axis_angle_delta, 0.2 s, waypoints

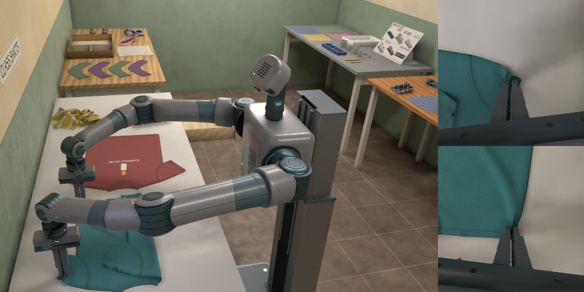R 743 -199 795, 1 0 -100, 100 1 1, 4. L 781 156 795, 0 0 -100, 100 1 0, 4. Base. Camera 560 1185 1805, -23 -84 -49, -97 24 4

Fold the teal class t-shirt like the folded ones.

right position: 0.0 -0.1 -0.4; rotation: -0.88 0.46 0.11 0.2; gripper: 0.3
left position: -0.4 0.1 -0.4; rotation: -0.01 1.00 0.00 0.4; gripper: 0.6
base: 0.0 0.0 0.0
